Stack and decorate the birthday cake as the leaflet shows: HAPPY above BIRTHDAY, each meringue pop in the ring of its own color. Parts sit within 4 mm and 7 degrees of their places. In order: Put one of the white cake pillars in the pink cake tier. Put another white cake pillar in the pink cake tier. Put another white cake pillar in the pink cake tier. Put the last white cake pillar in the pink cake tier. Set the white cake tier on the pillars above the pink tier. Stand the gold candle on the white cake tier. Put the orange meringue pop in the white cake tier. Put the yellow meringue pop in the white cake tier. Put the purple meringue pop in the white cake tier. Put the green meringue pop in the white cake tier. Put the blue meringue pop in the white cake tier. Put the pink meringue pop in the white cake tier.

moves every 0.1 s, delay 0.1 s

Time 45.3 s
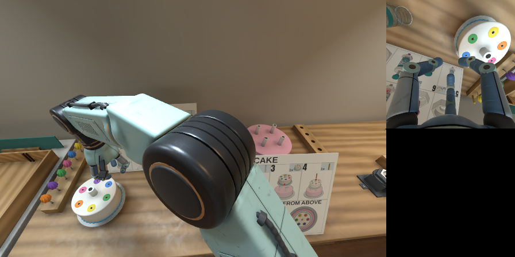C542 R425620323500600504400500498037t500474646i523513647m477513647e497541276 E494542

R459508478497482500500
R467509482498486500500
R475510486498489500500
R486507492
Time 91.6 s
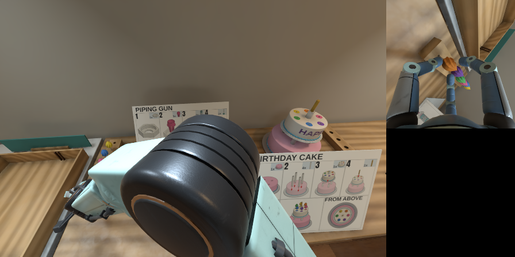C542 R402640313443573538465437569038t500473647i524513647m477513647e498536269 E494542

hold
hold
Rt500506500i495498500m504498500
hold
Rt500506500i495498500m504498500
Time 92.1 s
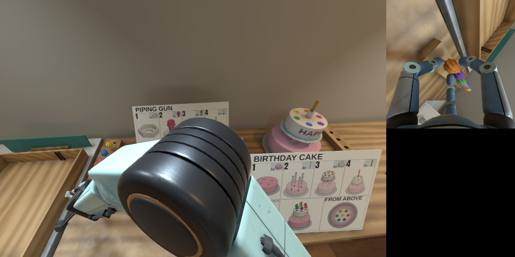C542 R402641313443573538465437569033t500476647i522513647m478512647e497536269 E494542

Rt500506500i495497500m504498500
Rt500501500i500499500m504498500
Rt500500499m504498500
Rm502499500
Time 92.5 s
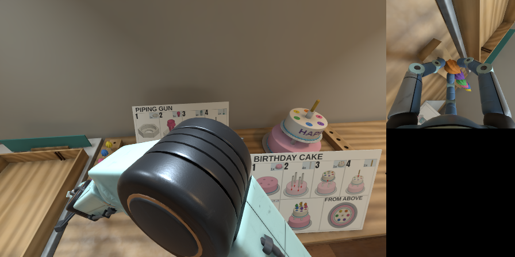C542 R402641313443573538465437569027t500478648i520512648m482510647e497536269 E494542

Rt500508498i492495497m504497498
Rt500512496i487493494m508495495
Rm509495495
hold
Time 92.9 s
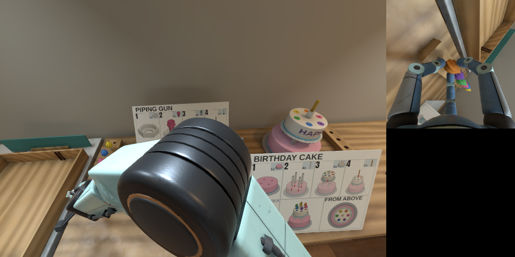C542 R402641313443573538465437569025t500480647i519512647m483509646e497536269 E494542

hold
R500489500i489492495
R501477501
R507472503499502499500
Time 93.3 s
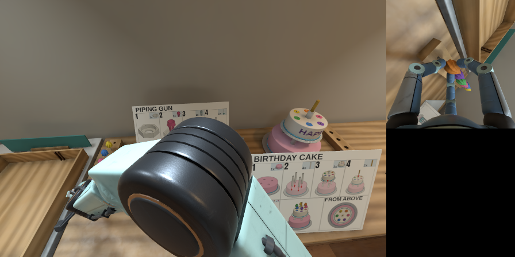C542 R402637313443573538465437569024t500480647i518512647m483510646e500534268 E494542

R515474507498504499500
R529477513497507498500
R541482517497510497500
R547485519496512497500
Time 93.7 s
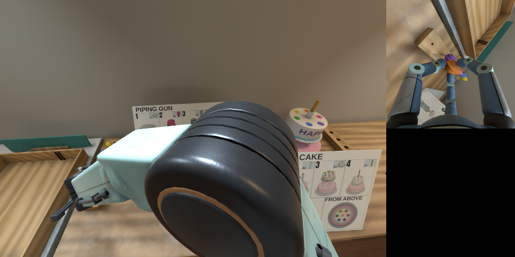C542 R411627317448575540470439574024t500480647i519511647m483510646e510527266 E494542

R549487520496512496500t500511496i487491494m511494495
R548488520497512496500t500512495i486490493m512493494
R548489520497513497500t500513494i485490492m513493493
R549489520497513497500
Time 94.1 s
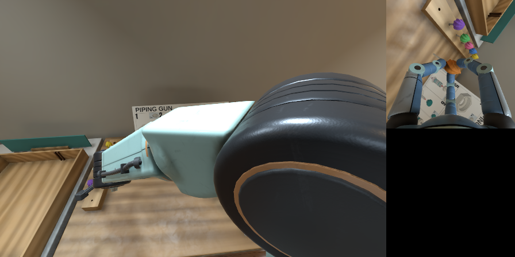C542 R432621326459579545481444581024t500481647i518511647m483510646e522521264 E494542

R548489520497512497500
R548488520498512497500t500512495i485490493
R549488520498513497500
R548488520498513497500
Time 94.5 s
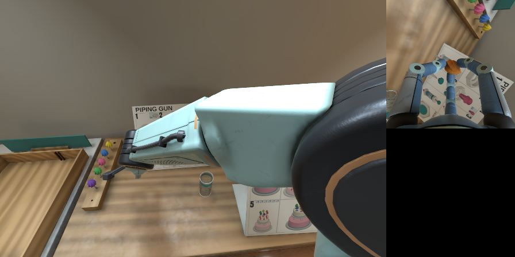C542 R454616335470582548494448585024t500481647i519511647m484510646e532517261 E494542

R548488520498512497500
R548487520499512497500
R548487520499512497500
R548487520499512497500
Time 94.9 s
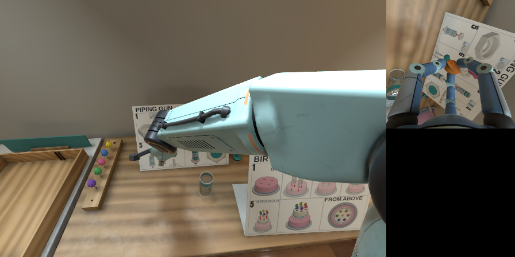C542 R475611343481584550508450586024t500481647i519511647m484510646e539514258 E494542

R548486520500512497500
R548486519500511498500
R549486519500511498500
R549486520500512497500
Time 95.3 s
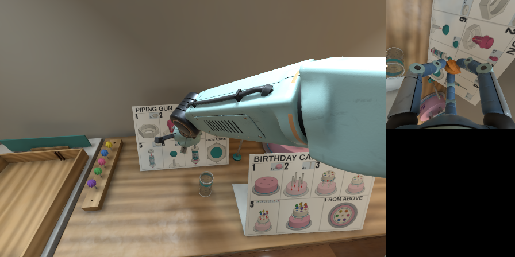C542 R496605352492585551521451585024t500481647i519511647m484510646e544513255 E494542

R548485520500512497500
R548486519501511498500
R549487519501511498500
R549487518501511498500
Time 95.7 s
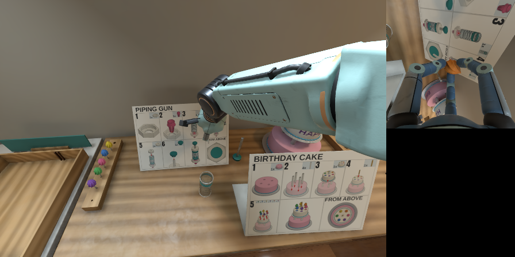C542 R518599360503585552534450580024t500481647i519511647m484510646e546512254 E494542

R549487518501511498500
R549487518501511498500
R549488518502511498500
R550489518502511498500
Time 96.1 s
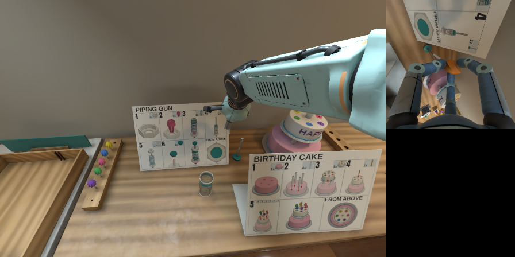C542 R539593368513585552545449573024t500481647i519511647m484510646e547513256 E494542

R549490517502511498500
R550490517503511498500
R551490517503511498500
R551491517503511498500
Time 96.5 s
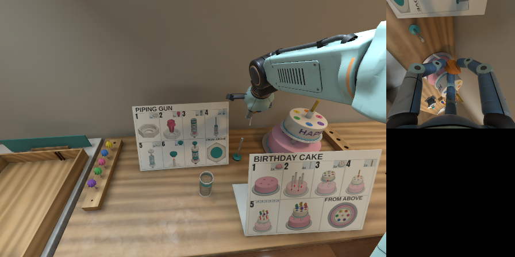C542 R561588375522583551555446563024t500481647i519511647m484510646e549514261 E494542

R549492517503510498500
R550492517504511499500
R551493516504511499500
R551495516504510499500
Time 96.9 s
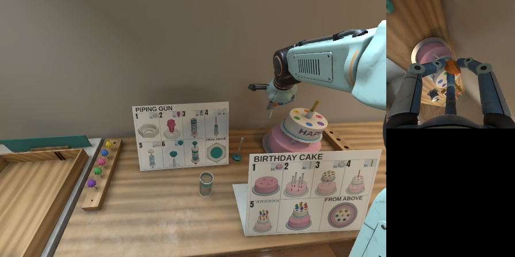C542 R583585383531581550564443551024t500481647i519511647m484510646e553517269 E494542

R551495516504510498500
R551496516505511498500
R551497515505510499500
R551499515505510499500
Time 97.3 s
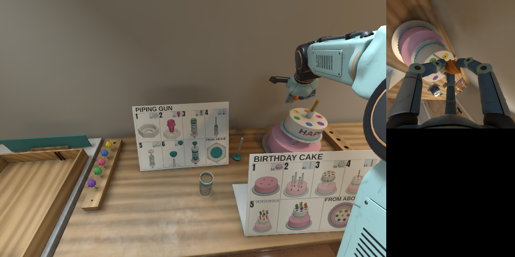C542 R606583390540577549570440538024t500481647i519511647m484510646e559523278 E494542

R548501514505510499500
R540506512505508499500
R528509509504505499500
R515507504
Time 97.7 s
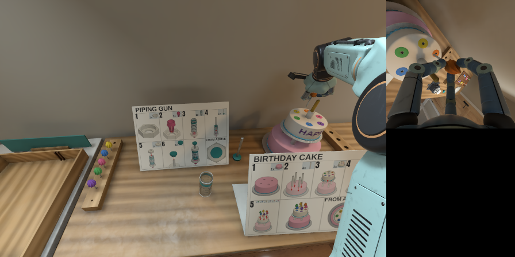C542 R625584395546574549574438524024t500481647i519511647m484510646e565529285 E494542

R504502501501501499500t501510495i487491493m510494495
Rt501509497i489492495m508495497
hold
Ri488492494
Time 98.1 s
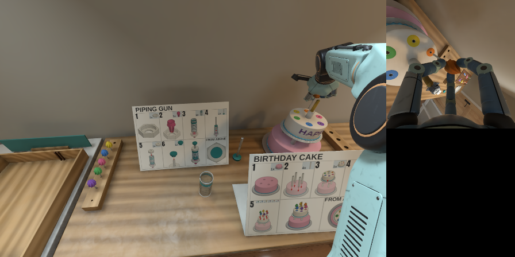C542 R628585396548573549574437522024t500480647i519511647m483510646e566529286 E494542

R500502500501500500500t501509496
R500504499502500500500
R500505498502500499500
R500505499502500499500
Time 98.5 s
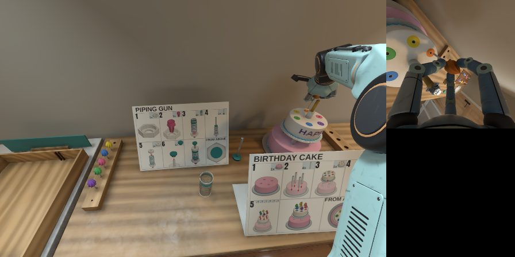C542 R628586396548572550574436521024t500480647i518511647m483510646e565528285 E494542

R500505499
R500505499
R500505500
R500505500
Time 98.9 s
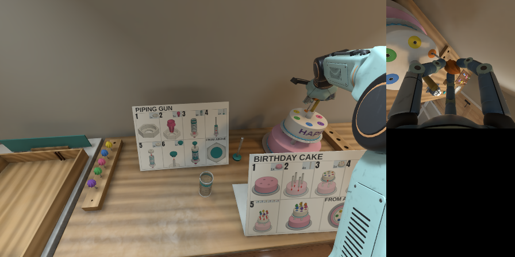C542 R628588395548571551573435520024t500480647i518511647m483510646e565528285 E494542

R500505500
R500505500
R500505500
R500506500
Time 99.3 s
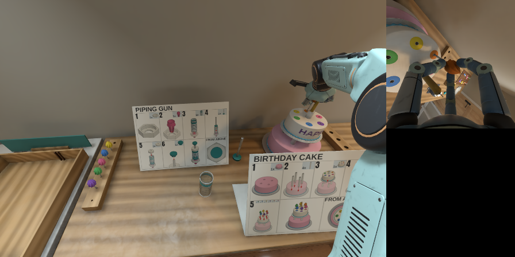C542 R628591395548571551573435521024t500480647i518511647m483510646e565528285 E494542

R500506500
R500506500
R500505500
R500505500
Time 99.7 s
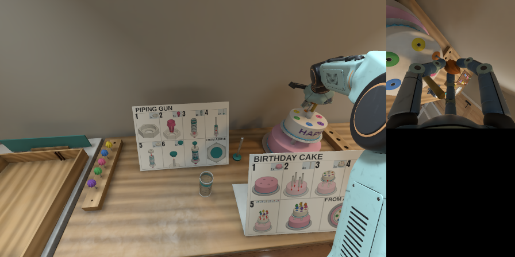C542 R628593395548571551573435520024t500480647i518511647m483510646e565529286 E494542

R500505501
R500505501499500500500
R500505502498500500500
R500505502498500500500
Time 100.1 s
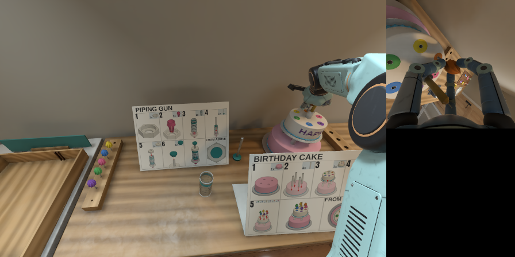C542 R628595396548572550573435521024t500480647i518511647m483510646e566530287 E494542

R500505502498500500500
R501505502498500500500
hold
hold
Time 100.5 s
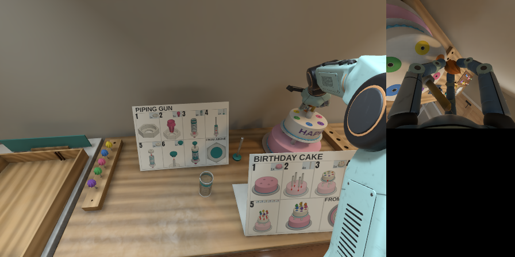C542 R628597396548573548573436523024t500480647i518512647m483510646e566531288 E494542

hold
Rt500505498i494496498m505498498
Rt500501500i499500500m501500500
Rt500498500i502501500m498501500
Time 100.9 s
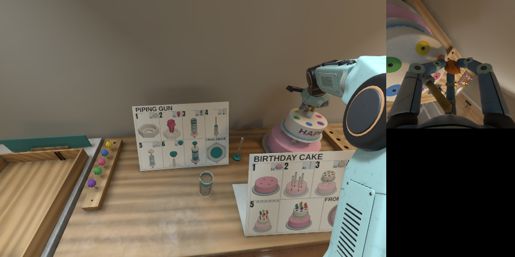C542 R628597396548573548573436523025t500480647i519512647m483510646e566531288 E494542

Rt500496500i503502500m496502500
Rt500493499i505502499m494503499
Rm495502500
Ri501500499m497501500
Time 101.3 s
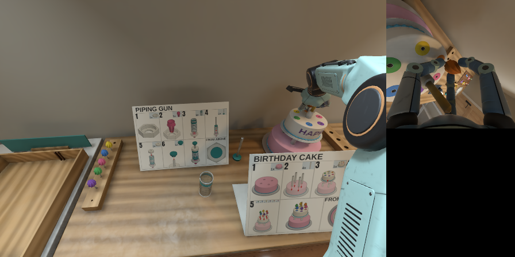C542 R628597396548573548573436523035t500475647i523514647m479512646e566531288 E494542

Rt500499500
R496494498t500501500i499499500
R491484496499499500500
R482473499497495500500
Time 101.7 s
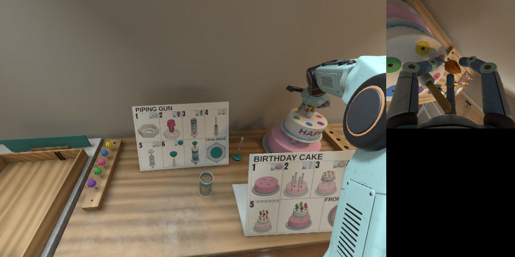C542 R627596396548573548573436523037t500473647i523514646m477513646e565530287 E494542

R473465507495490499500
R466464513493486498500
R460465516493484498500
R457468515493484498500
